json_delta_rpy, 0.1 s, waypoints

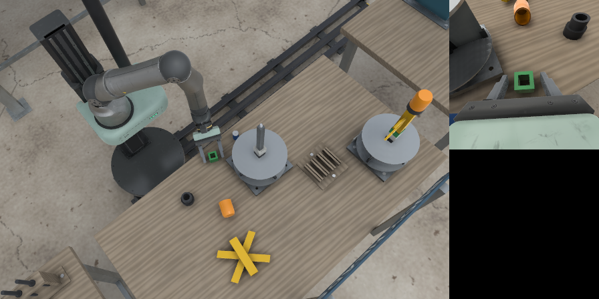R 416 201 720, 71 -32 -63, -41 -91 0, 66. Base. Camera 958 -67 2178, -34 21 -92, 64 76 -7

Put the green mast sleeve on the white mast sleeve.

{"arm": {"position": {"x": 1.1, "y": -0.2, "z": -2.1}}, "base": {"forward": 0.0, "left": 0.4, "turn_left": 0.0}}
